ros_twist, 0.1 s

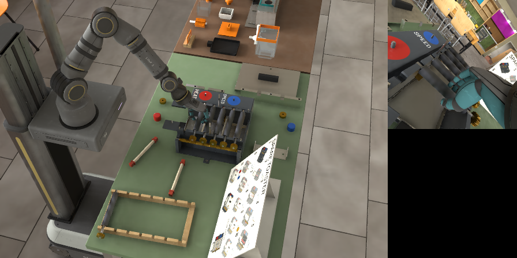R 491 149 99, 1 -2 -100, 100 -3 1, 27, tips 12 18 104, 17 60 106, 4 56 104. Base. Camera 823 -992 1458, -19 61 -77, 96 26 -3

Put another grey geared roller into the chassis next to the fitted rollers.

twist: {linear: {x: 0.000, y: -0.003, z: 0.035}, angular: {x: 0.02, y: 0.03, z: 0.00}}
gripper: {position: 0.031}
thumb: {thumb_x: 0.000, thumb_y: 0.000, thumb_z: 0.000}
index: {index_x: 0.000, index_y: 0.000, index_z: 0.000}
middle: {middle_x: -0.005, middle_y: 0.015, middle_z: 0.001}
cmd_vel: {linear: {x: 0.000, y: 0.000}, angular: {z: 0.00}}
